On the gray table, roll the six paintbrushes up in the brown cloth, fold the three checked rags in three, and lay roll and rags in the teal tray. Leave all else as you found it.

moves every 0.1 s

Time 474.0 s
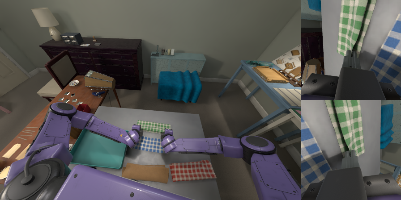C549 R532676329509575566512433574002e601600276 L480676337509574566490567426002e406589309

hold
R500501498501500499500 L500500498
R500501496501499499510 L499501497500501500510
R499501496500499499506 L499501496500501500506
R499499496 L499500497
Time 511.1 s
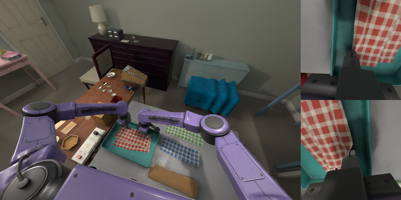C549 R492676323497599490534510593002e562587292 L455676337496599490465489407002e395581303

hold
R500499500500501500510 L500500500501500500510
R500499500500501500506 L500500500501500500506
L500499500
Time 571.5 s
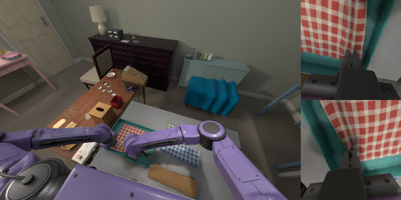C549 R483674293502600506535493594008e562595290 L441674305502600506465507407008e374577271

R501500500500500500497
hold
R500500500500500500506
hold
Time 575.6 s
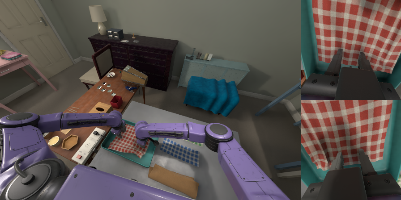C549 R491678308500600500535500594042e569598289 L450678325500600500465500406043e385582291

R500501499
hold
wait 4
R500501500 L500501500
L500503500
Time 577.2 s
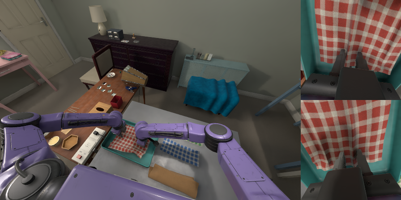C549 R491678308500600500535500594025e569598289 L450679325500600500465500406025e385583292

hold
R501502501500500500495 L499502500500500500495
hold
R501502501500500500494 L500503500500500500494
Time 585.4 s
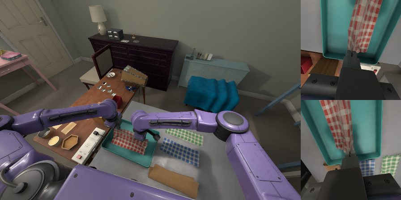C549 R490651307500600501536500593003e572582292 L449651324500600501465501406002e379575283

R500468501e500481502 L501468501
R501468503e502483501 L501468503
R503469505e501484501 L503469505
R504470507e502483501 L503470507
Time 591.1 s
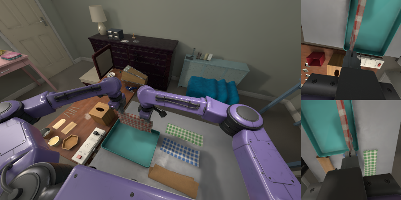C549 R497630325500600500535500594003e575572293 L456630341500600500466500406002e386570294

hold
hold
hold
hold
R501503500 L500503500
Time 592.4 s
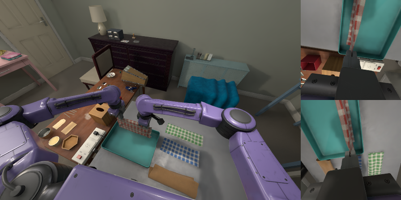C549 R495641320501600500535500594003e574577293 L453641335501600499465500406002e384573291

R494518484 L494518484
R494518483 L494517483
R494517484e499511499 L494517483
R494517483 L494517483
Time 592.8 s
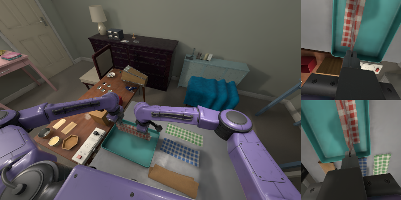C549 R493647314501600499535500594003e573580293 L451647330501600499465500406002e381574287

R494518484 L494518484
R494517484 L494518484
R494517484 L494518484
R494517483e496510499 L494517484
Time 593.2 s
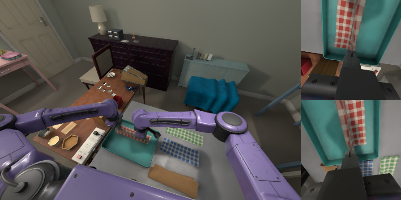C549 R491653308501600499535500594003e572583292 L449653324501600499465500406002e379575284

R494518484e497513498 L494517484
R495519486499500501500 L495518486499500501500
R497519490497500501500 L497519490498500501500
R501517500495500502500 L500517500496500502500
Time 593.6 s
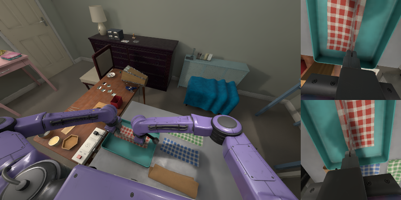C549 R490660304500600497535502594003e571587292 L448660320500600498465498406002e379577282

R504514510494500503500 L504514510494500502500
R507512517493500503500 L507512516493500503500
R507512519493500503500 L508512519493500503500
R507512518493500503500e501514496 L507511519493500503500e519508525
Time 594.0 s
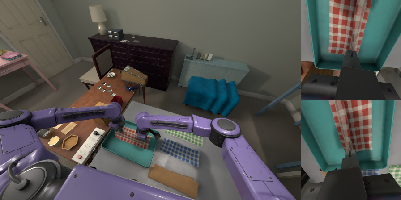C549 R491664309497599489535512593003e572591291 L450664325496599489465489407002e383578290

R507512518494500503500e498514497 L507511518493500502500
R507512518494500502500e498513496 L507512517494500502500
R507513517494500502500 L507513518494500502500
R507515517494500502500 L507514517494500502500
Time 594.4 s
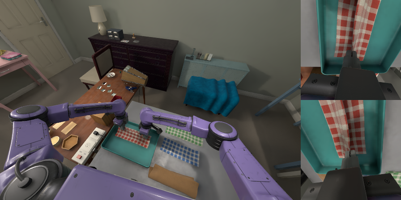C549 R494669316494598481534520592003e571596289 L452668331494598481465480408002e390581298

R506516515494500503500 L506515516494500502500
R505514514495500502500 L505515513495500502500
R504512511496500502500 L504513511496500502500
R503510508 L503510508
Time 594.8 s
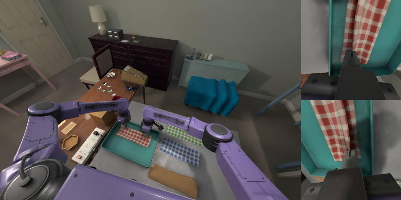C549 R496673320491596475533526590003e568599288 L454674336491596475466473410002e397583304

R503507506498500501500 L503507506498500501500
R502504503
L501501502
hold
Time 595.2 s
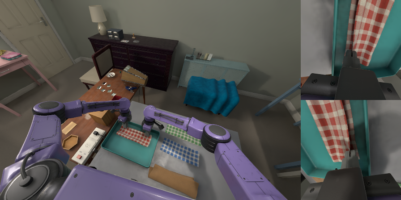C549 R496675321491596474533528590003e567600288 L454675337491596474466472410002e400584306

hold
hold
R500501501500500500490 L500501500501500500490
R500502501501501500510 L500502501501500501510
R500502501501501500506 L500502500501500501506
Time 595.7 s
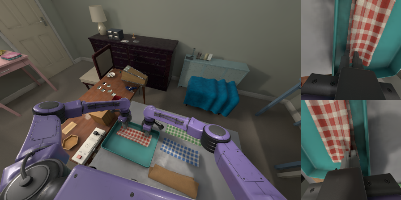C549 R496675322491596474534527590013e567600288 L454675337490596475466473410009e400584306

R500500500501501500508 L500500500501500500500
R500497500501500500500 L500498500501500499506
R500494501502500500500 L500494501502500499508
R501487502503500499500e505495502 L501487502503500499500
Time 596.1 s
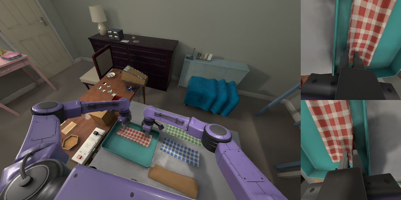C549 R496674322491597476534526590013e567599288 L454674338491597476466475409014e399584306

R502481503504500498504e507492503 L502481503504500499500
R502476504505500498500 L502476504505500498500
R502475505505500498500 L502475504505500498505
R502475505506500498500 L502474505506500498500
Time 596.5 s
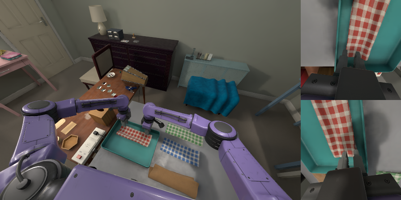C549 R497666323493598482535520592017e570595290 L455666339493598482466481408019e396580304

R502475505506500498504 L502475505506500498500
R502477504506500498500e506486503 L502478504505500498500
R501481503504500498500e503489502 L501481504505500498503e492496493
R501486502503500498500e501491502 L501486502
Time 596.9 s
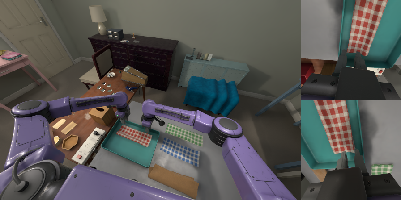C549 R497659325495599488535513593021e572590291 L455659341495599489465488407022e393577302

R501489502502500499500e501492502 L500490502503500499500
Re501496501 L501494501
R500497501501500500500
hold
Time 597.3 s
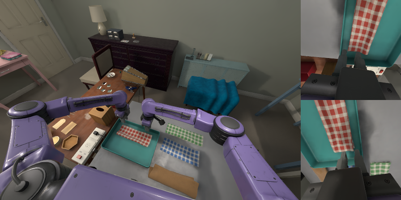C549 R497657325496599490535511593021e573588291 L456656341496599491465490407022e392577300

hold
hold
R505499499500500500503 L504499500
R511498499501500499504 L510498500501500500503
R518496499 L518496499501500499500
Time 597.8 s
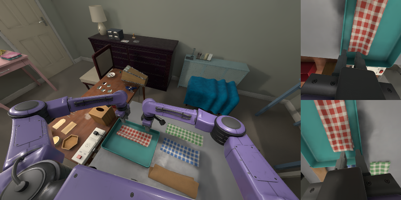C549 R499656325496599491535510593025e574588291 L457656341496600491465490407025e393577301

R524495498502500499500e523497496 L525495499502500499500
R531494498503501499500e530495494 L531493499503501499500
R537493497503501499504e536494491 L536492499503501499504
R541492497503501498500e536492490 L540491499503501498500
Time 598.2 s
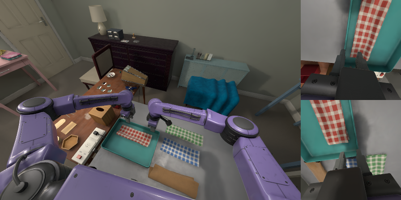C549 R509654325497600494536507593029e584586289 L467654341497600494464493407029e397577305

R542491497503501498500e535494488 L541492499503501498500
R541492497503501498500 L541492499504501498500
R541493497503501498504 L541493499503501499503
R542495496 L541495498503501499500e528500516
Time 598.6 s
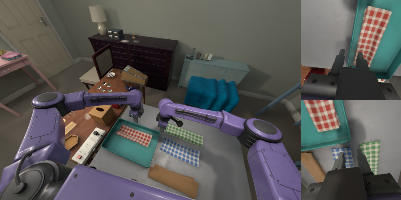C549 R523651324499600498537502593033e596583285 L481651341499600498463498407032e406576311

R542497496502500499500 L542497497e529503515
R542500495 L542499496
R541502495e529501478 L541501496501500499503
R541503495500501499500e529501476 L541502496
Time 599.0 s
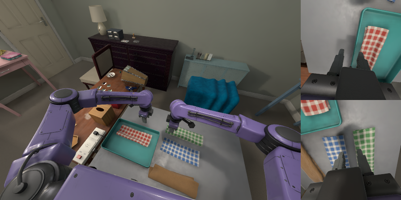C549 R538651322500600500537500593033e608582278 L496651340500600499463499407035e417576317

R542503494500501499504e527502475 L541503495
R542503494e526502474 L541504495500501500500
R542504494500500500503 L541504495
R541504494 L541504495
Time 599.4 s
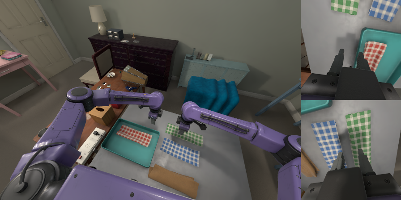C549 R553652320500600500538500593038e617583269 L510652338499600499462499408035e431577321

R541504495 L541503495500500499503e536506503
R541503494499501500500 L541503495
R541503494e517500474 L540503495
R541504494500501500503e516502473 L541503495501501500500
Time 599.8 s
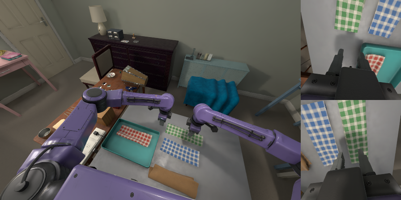C549 R567654319500600500539500592038e624582259 L524654337500600499462499408038e444580321

R541504494 L540504495
R537503495 L537503496
R532502496 L531503496500500499503
R524502497 L523502497500500499500
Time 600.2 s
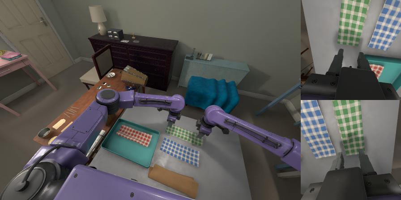C549 R579655317500600500539500592041e628582251 L536655335499600500461499408038e457580320

R517501498 L516501498
R510501499 L509500499
hold
L501500500
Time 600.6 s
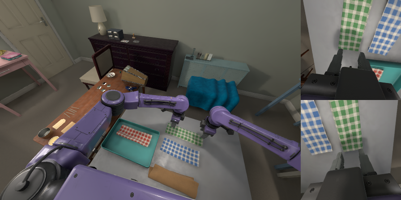C549 R585655316500600500539500592041e630581248 L542655334500600499461499408041e462581319

hold
L500500500
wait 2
R499504500 L500504500e499507499
R499509500500500500503 L500509500500500500503
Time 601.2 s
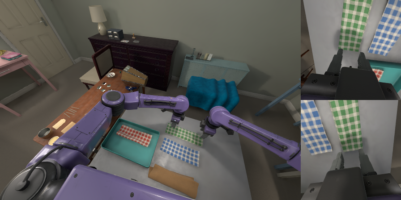C549 R585656316500600500539500592041e630581248 L542656334500600499461500408043e462581319

R499517500 L501517500
R499522500e497511503 L501523500
R499529500e496514504 L502530500
R499534500e495516505 L502534500501501500500
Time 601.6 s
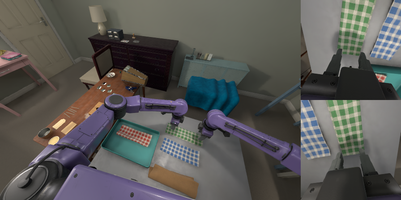C549 R584664316500600500539500592044e629584249 L542664335500600499461499408044e463586318

R499533500e495514505 L502533499
R499529500500501499503 L501529499
R499522500 L500522500
R499517500500500500500 L500517500
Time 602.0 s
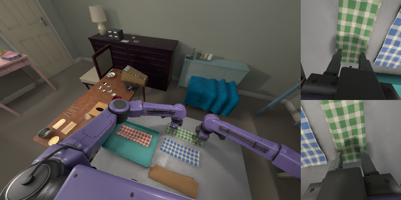C549 R584674316501600500540500592047e627588251 L543674334500600500460500408044e466591316

R500512500 L500512500
R500510500 L500510499
R500508500 L500508500
R500507500 L500507500
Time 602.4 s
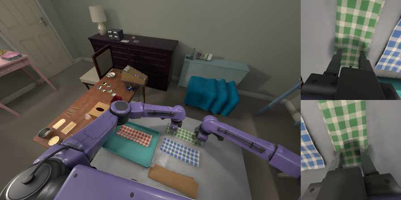C549 R584677317500600500539500592047e626590252 L543677334500600500460500408044e467593315

L500505500
R500503500 L500503500
hold
hold
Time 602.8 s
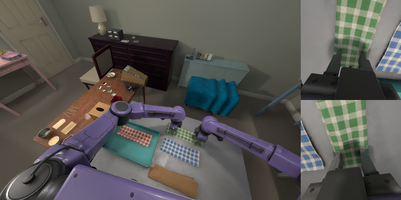C549 R584679317500600500539500592047e626590252 L543679334500600500460500408044e467594314

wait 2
R500501500 L500501500
L500503500
R500502500 L500504500
R499501500500500500493 L500504500500500500496
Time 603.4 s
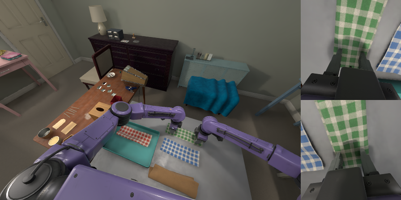C549 R584679317500600500539500592044e626590252 L543679335500600500460500408044e467594314

R499502500 L500504500
R500502500
hold
R500502500500500500495 L499503500500500500494
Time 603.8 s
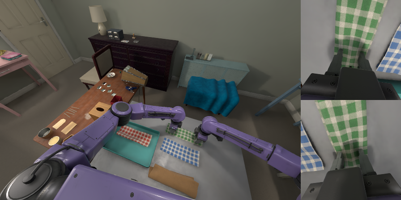C549 R584679317500600500539500592035e626591253 L543679335500600500460500408035e468594314

hold
R500503500500500500495 L499504500500500500494
hold
R501502500499500500494 L500503500500500501495
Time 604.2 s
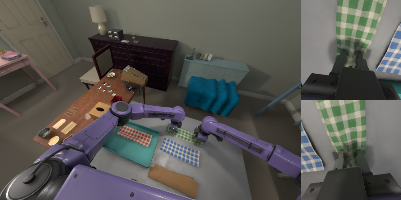C549 R584679317500600500539499592025e626591253 L543679335501600501460501408025e467594315

hold
R501503500499500500495 L500503500499500501494
hold
R500503499500500500494 L499503500500500500495
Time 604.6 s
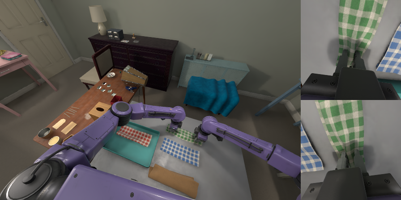C549 R584679317500600500539500592014e626590253 L543679335500600500460500408015e468594314

hold
R500502499499500500496 L499503500500500500494
hold
R500502500499500500495 L499504500499500500496
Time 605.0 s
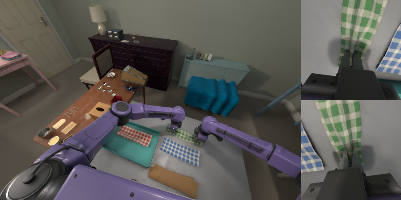C549 R584679317500600500539500592009e626590253 L543679335500600500460501408010e467594314

R500503500
L499503500500500501495
L499503500500500501495
hold
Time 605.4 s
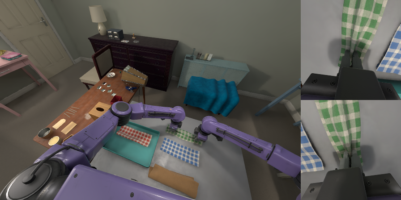C549 R584679317500600500539500592009e626591253 L543679335500600500460501408009e468594314

L499504500
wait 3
R501499500500500500500 L499501499500500500505
R501495500 L499497499
R501490500 L499491500
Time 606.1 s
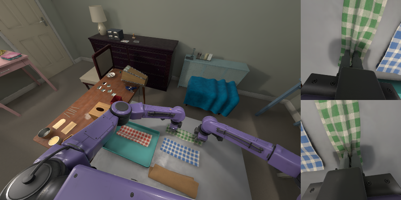C549 R584679317500600500539500592009e626590252 L543679335501600501460501408010e467594315

R500485500 L499485500499500501500
R498480499 L497479500
R496476499 L495476499
R494474500500499500500 L492474499e488486508
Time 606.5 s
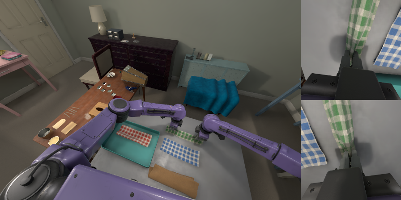C549 R584672317500600500540500592009e627587252 L542673334500600500461500408010e465590316

R491474500 L490474499500499500500e485487508
R489475500 L488475500
R488475499 L487476499
R487476499 L486476499
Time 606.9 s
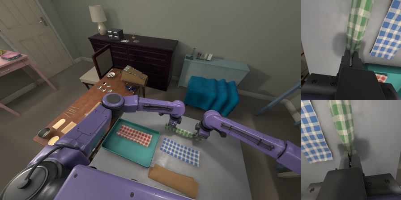C549 R580663316500600500539500592009e628584252 L539664334500600500461500408010e459584319

R487477499e499496503 L486477498
R488479499e499496503 L487479499
R489482499 L489482499
R492486500 L492486499
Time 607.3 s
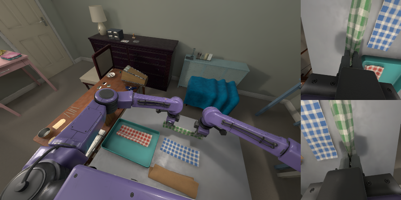C549 R576656316500600500539500592009e628582253 L534656333500600500461500408010e454579321

R494490500 L494490499e493496501
L497494499e498499501
Le498502500
hold
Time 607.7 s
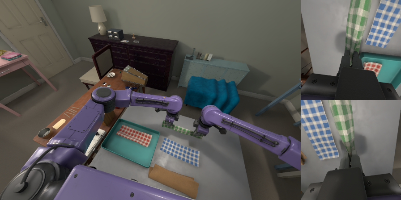C549 R575653316500600500539500592009e628581253 L533653333500600500461500408010e452578321

R500499500
hold
hold
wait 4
R496499500 L495499501
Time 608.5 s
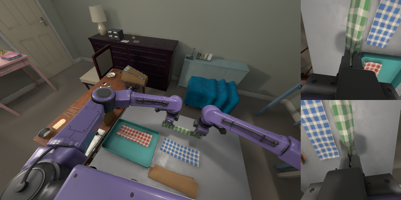C549 R574653316500600500539500592009e627581253 L533654333500600500461500408010e452579321

R490499500500499500500 L489499501
R482498500 L482499501500499500500
R476498500 L476498500
R469498501e489504518 L469498500
